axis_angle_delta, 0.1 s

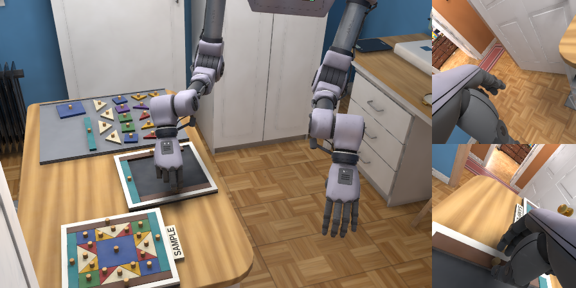R 497 -248 49, 2 3 -100, 93 37 3, 23, tips 15 28 124, 22 66 126, 5 66 125, -11 40 66, -27 37 59. L 594 186 104, 0 0 -100, -100 0 0, 96, tips 15 12 123, 26 -105 124, 5 -106 125, -16 -106 122, -40 -102 103. Base. Camera 1490 77 894, -81 -17 -56, -21 98 1

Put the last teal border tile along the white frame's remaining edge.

right position: -0.7 -1.1 0.9; rotation: 0.00 -0.05 1.00 1.0; gripper: 2.3; thumb: 0.0 0.0 0.0; index: 0.0 0.0 -0.1; middle: 0.0 0.0 -0.1; ring: 0.0 0.0 0.0; little: 0.0 0.0 0.0
base: 0.0 0.0 0.0
